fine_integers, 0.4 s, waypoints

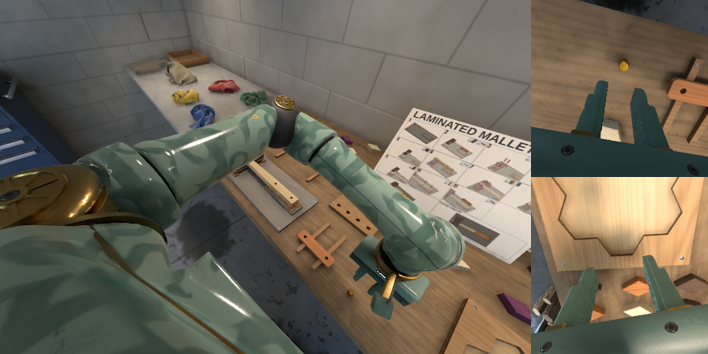R 372 -416 147, 0 0 -100, 100 0 0, 48. L 361 -31 86, 0 0 -100, 16 99 0, 26. Base. Camera 120 53 552, 52 46 -72, 67 -75 0
37164,-41596,14694,22200,22201,-55,4790,36069,-3062,8574,-2590,-31298,-75,2561,0,0,0

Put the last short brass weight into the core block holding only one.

37173,-41591,14686,22203,22200,-60,4790,35026,-2566,2604,-2596,-31296,-57,3155,-1,9,3
